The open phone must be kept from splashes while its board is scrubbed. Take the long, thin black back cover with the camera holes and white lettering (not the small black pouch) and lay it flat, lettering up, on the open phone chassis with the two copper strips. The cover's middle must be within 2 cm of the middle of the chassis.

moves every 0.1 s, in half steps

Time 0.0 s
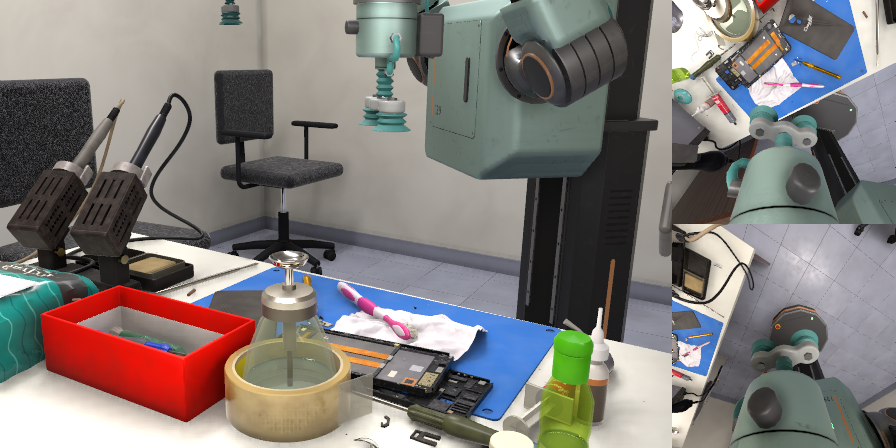C515 R460492502501600500480500598040e507427563 L510518396500600499479501598040e529425460

hold
L489502502
L472504504500502500500
L453510504500504500500
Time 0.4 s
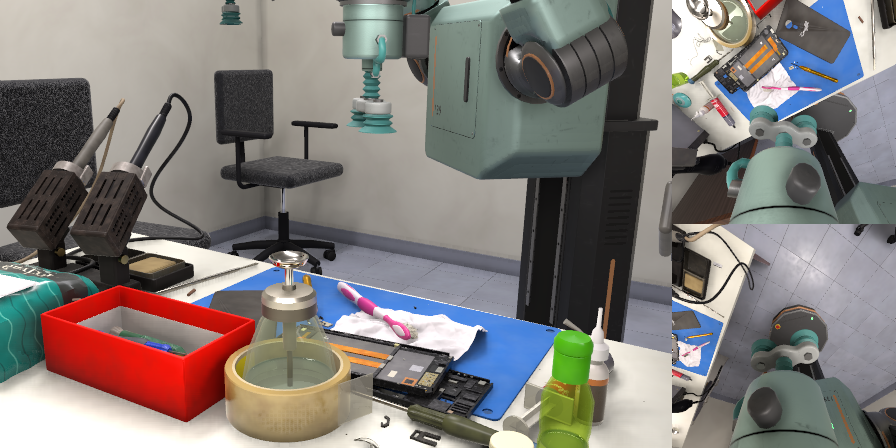C515 R461492502501600500480500598040e507427563 L506518397501600499480501598040e528425460

L437516505500506500500
L423524506500508500500
L417534507501510502500
L419546506501512502500
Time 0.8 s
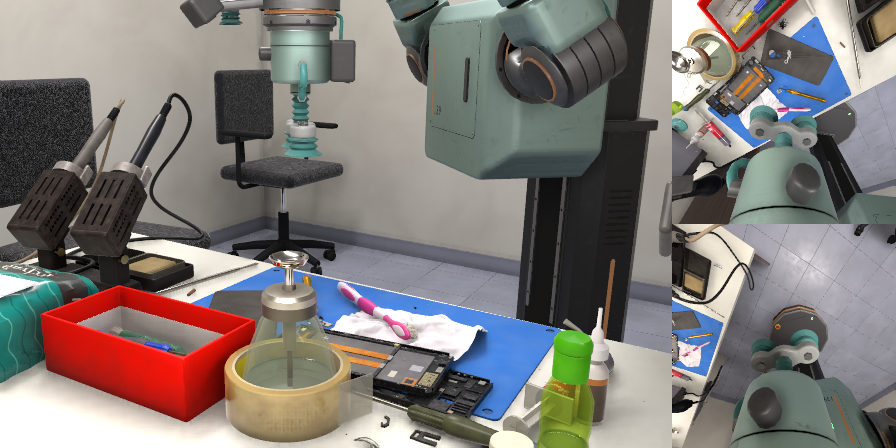C515 R460492502501600500480500598040e507427563 L489525398501600500487500599040e522430457

L423556506499512503500
L435560506499510503500
L448560504501508502500
L464552504
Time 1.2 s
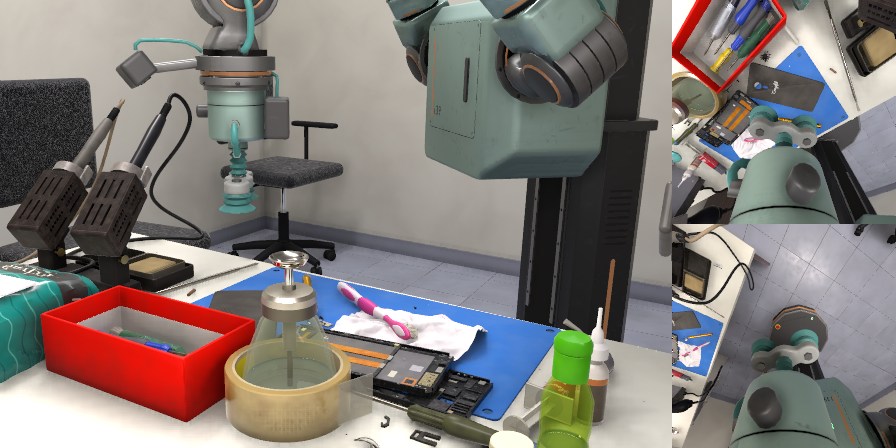C515 R460492502501600500480500598040e507427563 L476538399500600501494499600040e513439451

L475542502498502501500
L486528500498502501500
L494514502
L498504501
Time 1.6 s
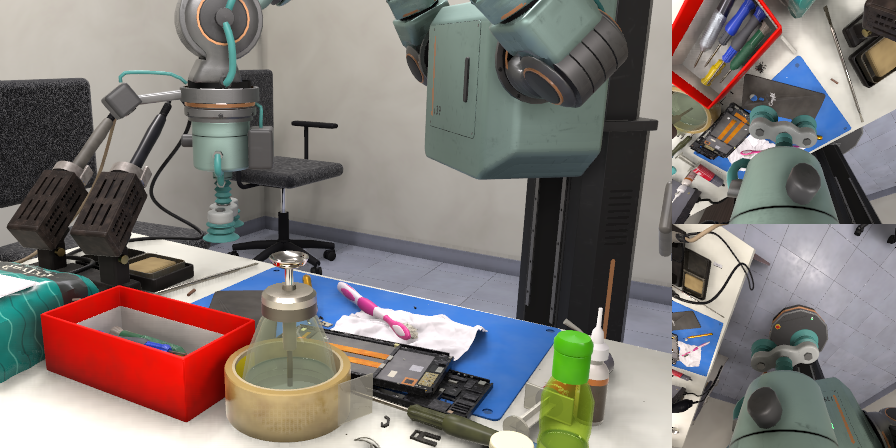C515 R460492502501600500480500598040e507427563 L473543399500600500495500600040e509443450

hold
hold
L506516506
L509534511
L510550512500502500500
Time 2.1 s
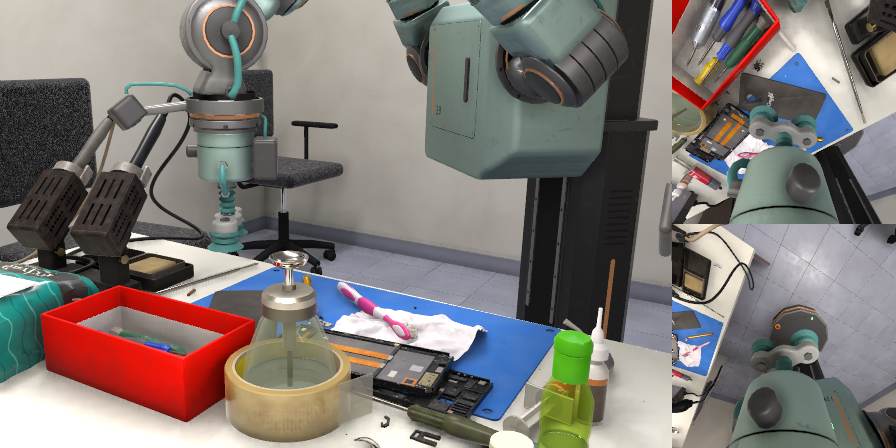C515 R460492502501600500480500598040e507427563 L474547400500600500495500600040e508444450

L510558512
L508562509
L504560507500500500460e473538498
L503552505
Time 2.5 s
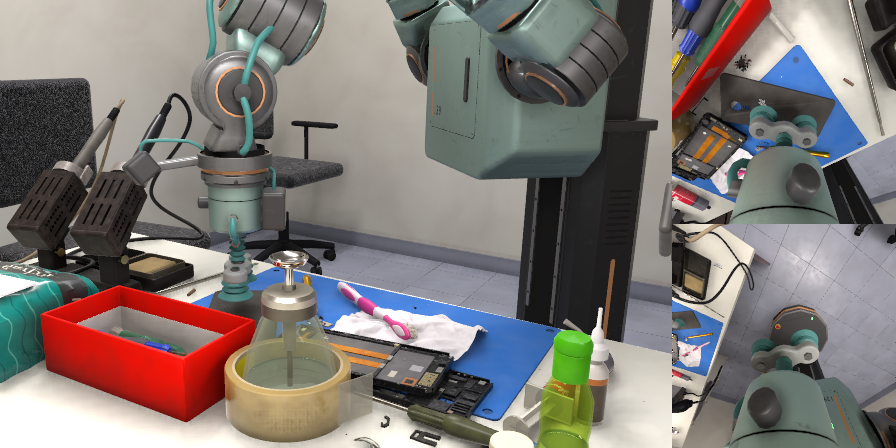C515 R460492502501600500480500598040e507427563 L476560402500600500496500600040e503451450

L502540503
L501528502
L500516500
L500510500
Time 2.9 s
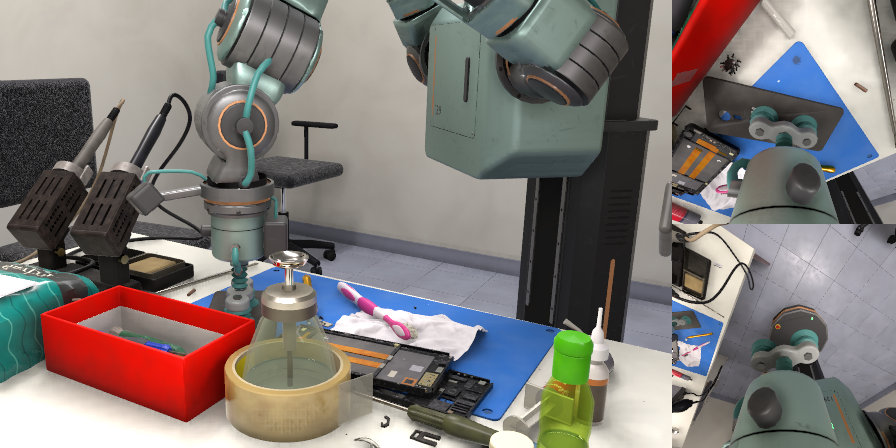C515 R461492503501600500480500598040e507427563 L476565403500600501496499600000e500455448

hold
hold
L494504502
L489496505
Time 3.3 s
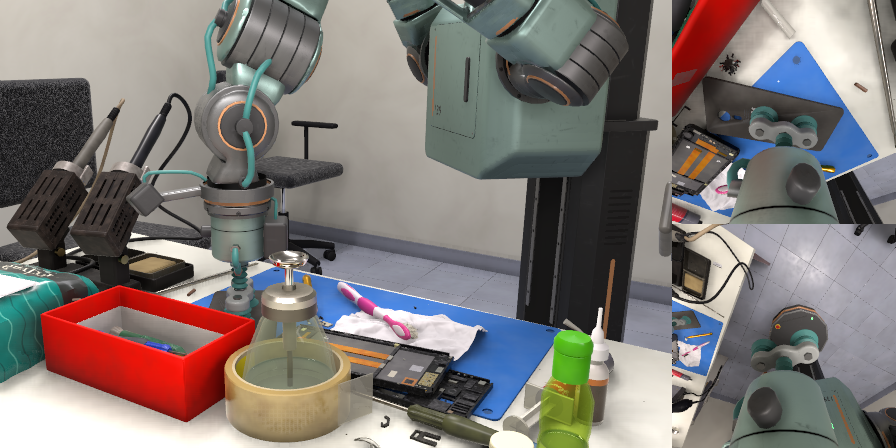C515 R461492502501600500480500598040e507427563 L476565403500600501496499600000e500455448

L489484505
L500470500498498501500
L510464494500490500500
L518464487502478499500
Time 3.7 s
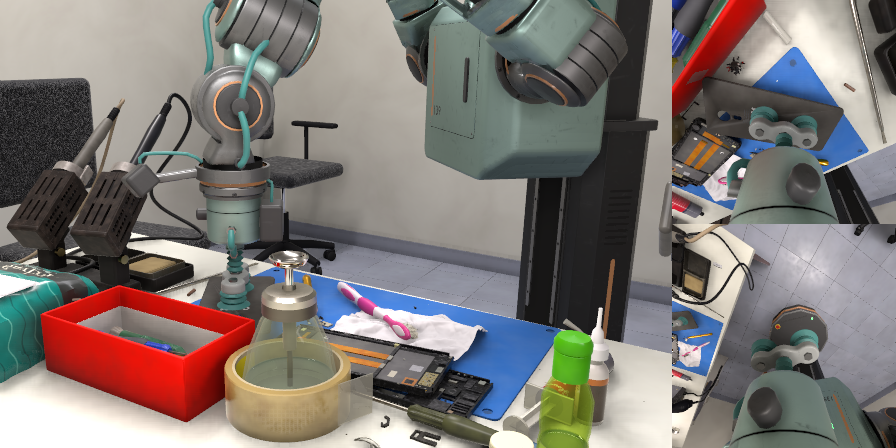C515 R460492503501600500480500598040e507427563 L476560403500600500493500600000e502452450

L523468481502470499500
L527474476500466500500
L529478475500464500500
L530482472500462500500
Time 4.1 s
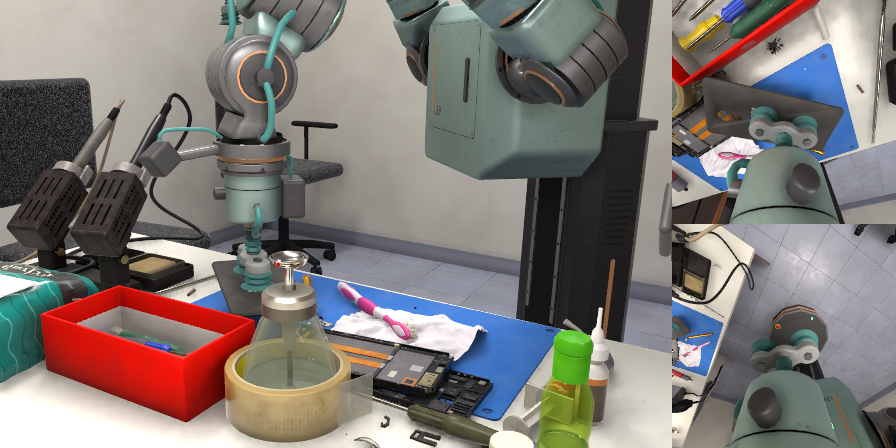C515 R460492502501600500480500598040e507427563 L481554398500600500468500595000e507446447

L528488473500462500500
R500500500 L526492474500464500500
L526494474501464497500
L528494473502464499500
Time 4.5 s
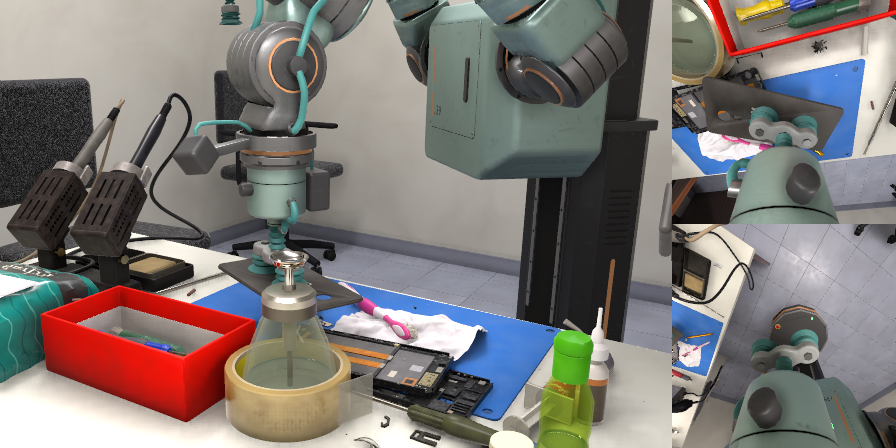C515 R460492502501600500480500598040e507427563 L487552392500600500443500582000e511443442

L527496471500462500500
L528498470500462500500
L528500470500464500500
L529500467500464500500
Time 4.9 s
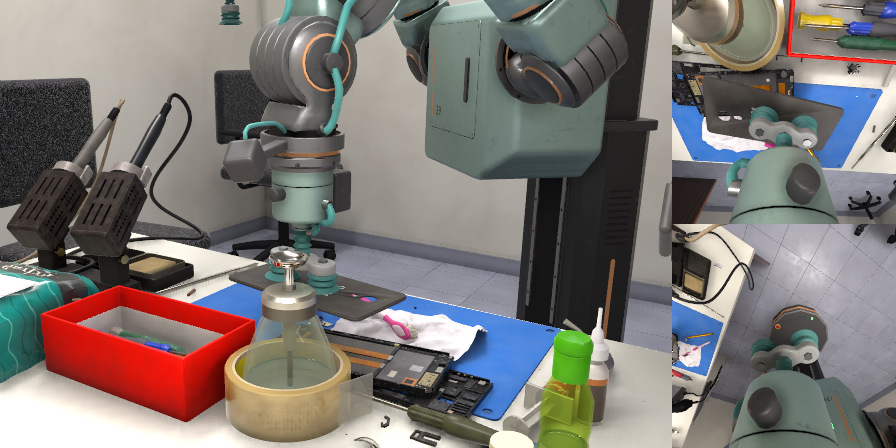C515 R460492502501600500480500598040e507427563 L493551386500600500423500563000e515442436

L527500469500468500500
L526502470500472500500
L522504472499478498500
L517504475499484498500
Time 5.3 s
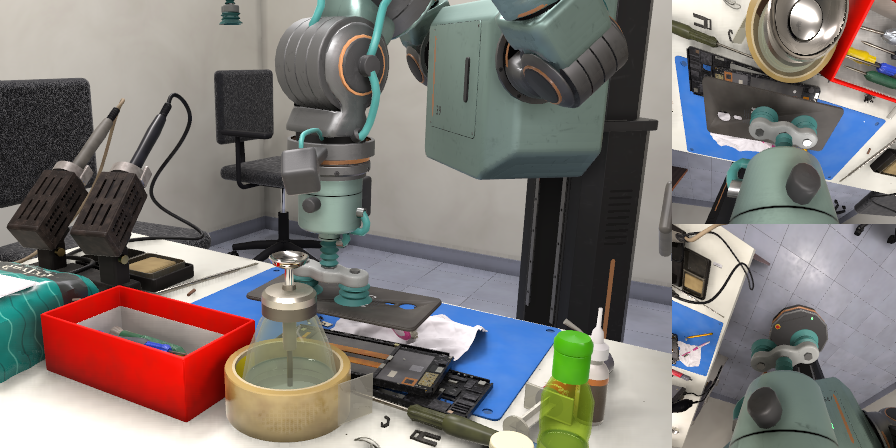C515 R460492502501600500480500598040e507427563 L499552379500600500411500545000e519442430

L511502484500492500500
L505500492
L502500496
hold
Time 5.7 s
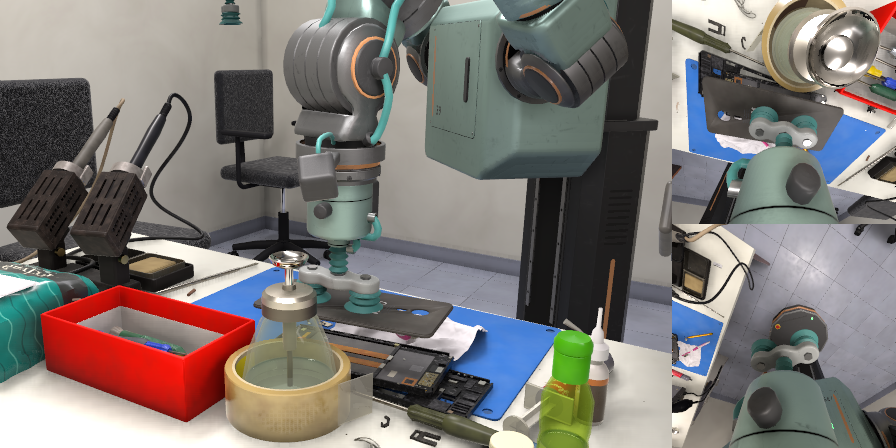C515 R460492502501600500480500598040e507427563 L500552377500600500409500542000e520442428

hold
hold
L501512502e488510500
L502526503
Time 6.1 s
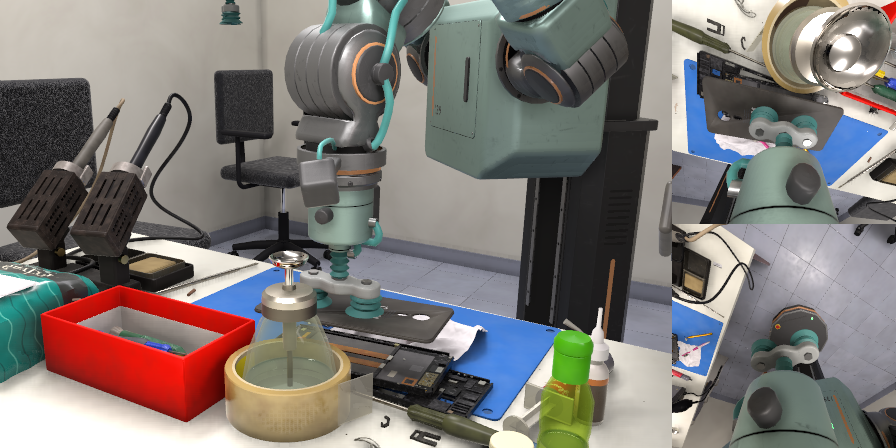C515 R461492502501600500480500598040e507427563 L501554377500600500409500542000e519443428

L502534503
L503536501
L502532499
L500526500
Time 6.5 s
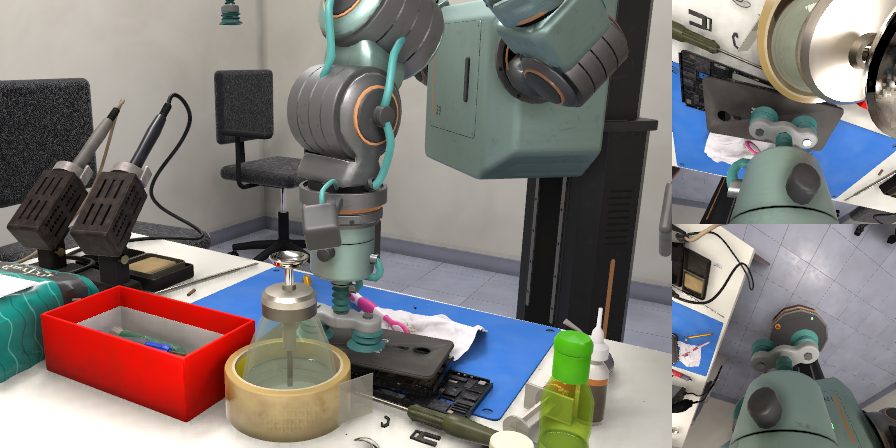C515 R460492502501600500480500598040e507427563 L501561377500600500409500542000e516448425

L499518503
L500510500
L500506500500498500500
hold
